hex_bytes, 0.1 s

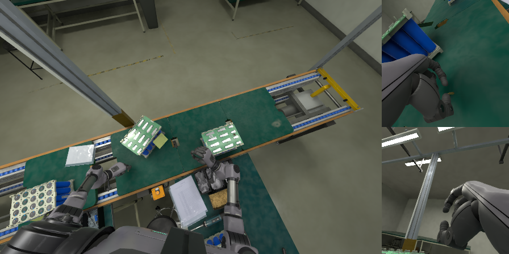R 1 723 122, -90 24 37, -8 -92 39, 7, tips 16 31 108, 22 62 109, 5 43 74, -11 40 66, -27 38 59. L -481 1008 41, 0 100 0, -69 0 -72, 7, tips 16 -31 108, 22 -62 110, 5 -44 74, -11 -40 66, -27 -38 59. Base. Camera 1829, 0 93 36, 100 0 0

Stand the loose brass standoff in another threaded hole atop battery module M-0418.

800800800800800800EC98008008008008008008008008008008008008008008007FC802842800800800EE4800800800800800800800800800800800800800800800800800800
